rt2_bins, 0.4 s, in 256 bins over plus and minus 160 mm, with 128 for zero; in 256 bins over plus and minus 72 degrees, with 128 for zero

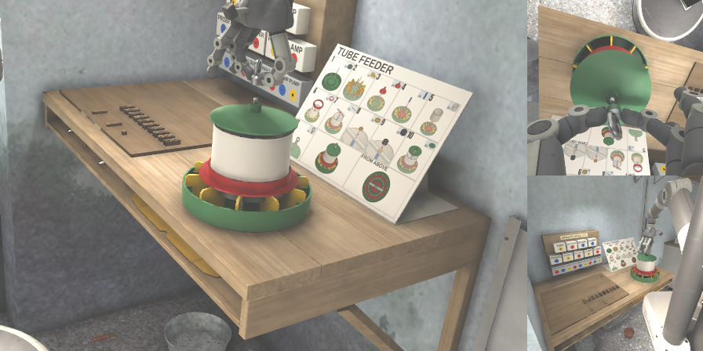R 698 1 1100, -3 4 -100, -71 71 5, 16, tips 0 -22 157, 30 94 176, 0 17 160, -30 94 176. Camera 703 -1223 1433, 2 92 -40, 100 2 10

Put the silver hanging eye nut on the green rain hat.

0 128 127 106 129 127 128 253 128 128 128 128 128 128 128 128 128 128 128 128
